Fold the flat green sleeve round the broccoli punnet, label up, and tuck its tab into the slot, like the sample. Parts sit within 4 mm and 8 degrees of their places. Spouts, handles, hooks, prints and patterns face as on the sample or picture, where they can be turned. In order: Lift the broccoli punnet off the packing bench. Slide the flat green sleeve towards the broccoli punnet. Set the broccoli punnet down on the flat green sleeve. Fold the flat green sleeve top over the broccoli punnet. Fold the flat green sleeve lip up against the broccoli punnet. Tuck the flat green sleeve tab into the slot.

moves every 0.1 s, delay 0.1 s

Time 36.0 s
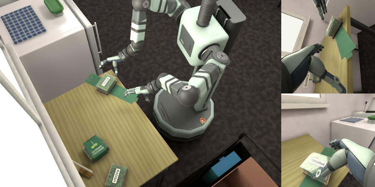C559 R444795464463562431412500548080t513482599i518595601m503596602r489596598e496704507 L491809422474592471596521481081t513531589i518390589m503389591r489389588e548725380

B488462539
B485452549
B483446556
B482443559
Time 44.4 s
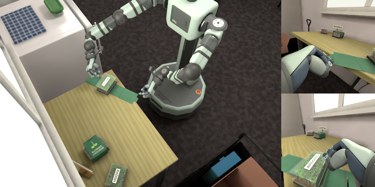C559 R429802461558560445446477419000t518537568i515541605m505537563r491534555e464762544 L495822439414550491494508600000t518463568i515460604m505463562r492466555e562755433

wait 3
L502499501
hold
hold
R507502499500502500500 L502501501
R506505502500504501500 L502503500
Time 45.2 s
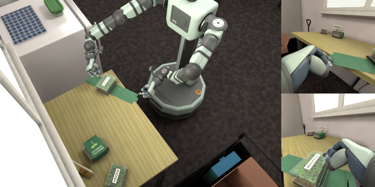C559 R430803460557560444446477419000t518537568i515541605m505537563r491534555e463759543 L495822439414550491494508600000t518463568i515460604m505463562r492466555e562755433

R503504505500506501500 L503505500500499500500
R503505505500506500500e502483489 L503507500
R504506503501505500500e504491490 L503511500500499500500e505515501
R504507502501504500500 L502513499e507518501
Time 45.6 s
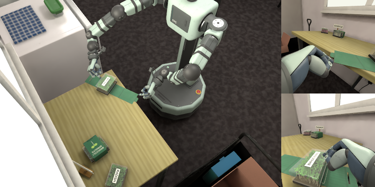C559 R430805461552560440439477424000t518537568i515541605m505537563r491534555e464749539 L496826438414550490493508599000t518463568i515460604m505463562r492466555e562759434

R503506501 L497509499
R503504501 L491504498500499500500
R502502501 L487501498
L488496498
